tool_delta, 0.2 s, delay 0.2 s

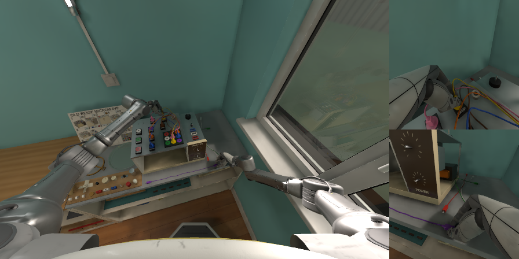R 161 860 422, -48 86 -14, -27 0 96, 0, tips 17 38 134, 17 61 135, 7 48 69, -11 45 61. L -216 585 650, 44 90 2, 0 2 -100, 0, tips 17 -40 135, 17 -61 137, 7 -49 68, -11 -46 60. Base. Head 0 49. Camera 1636, 0 75 66, 100 0 0

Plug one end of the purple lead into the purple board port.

R500500501500500500500t502518494i503483493m500500499r500501500 L498499507500500500500t504466484i507535483m500500501r500500500 B500500500 E499500
